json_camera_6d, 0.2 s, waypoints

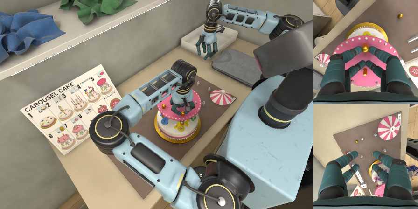R 260 -270 885, 6 61 79, 48 68 -56, 31, tips 18 -24 131, 19 24 131, -19 24 131, -19 -24 131. L 110 20 731, 9 58 81, -98 17 -1, 13, tips 19 14 131, 19 -15 131, -19 -7 128, -19 7 129. Base. Camera 1664, -6 -61 -79
{"right": {"position": [0.260, -0.270, 0.885], "rotation": [0.877, -0.409, 0.251, 0.476, 0.675, -0.563], "gripper": 0.031, "thumb": [0.018, -0.024, 0.131], "index": [0.019, 0.024, 0.131], "middle": [-0.019, 0.024, 0.131], "ring": [-0.019, -0.024, 0.131]}, "left": {"position": [0.110, 0.020, 0.731], "rotation": [0.146, 0.794, -0.590, -0.985, 0.173, -0.011], "gripper": 0.013, "thumb": [0.019, 0.014, 0.131], "index": [0.019, -0.015, 0.131], "middle": [-0.019, -0.007, 0.128], "ring": [-0.019, 0.007, 0.129]}, "base": [0.000, 0.000, 0.000]}

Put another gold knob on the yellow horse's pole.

{"right": {"position": [0.260, -0.270, 0.885], "rotation": [0.876, -0.407, 0.259, 0.480, 0.680, -0.555], "gripper": 0.032, "thumb": [0.018, -0.024, 0.131], "index": [0.019, 0.024, 0.131], "middle": [-0.019, 0.024, 0.131], "ring": [-0.019, -0.024, 0.131]}, "left": {"position": [0.109, 0.010, 0.719], "rotation": [0.144, 0.785, -0.603, -0.987, 0.154, -0.035], "gripper": 0.023, "thumb": [0.019, 0.018, 0.130], "index": [0.019, -0.021, 0.131], "middle": [-0.019, -0.012, 0.129], "ring": [-0.019, 0.012, 0.129]}, "base": [0.000, 0.000, 0.000]}
